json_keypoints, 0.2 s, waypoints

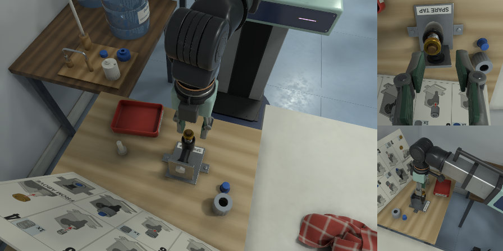R 643 -94 157, 1 1 -100, 0 100 1, 38. Camera 922 -31 617, -52 -13 -84, -28 96 2
{"arm": {"points": [641.8, -95.2, 276.6, 642.6, -123.5, 156.4, 642.8, -65.2, 156.8]}}

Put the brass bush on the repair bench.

{"arm": {"points": [637.5, -104.7, 251.2, 638.1, -134.0, 131.2, 637.8, -75.7, 131.2]}}
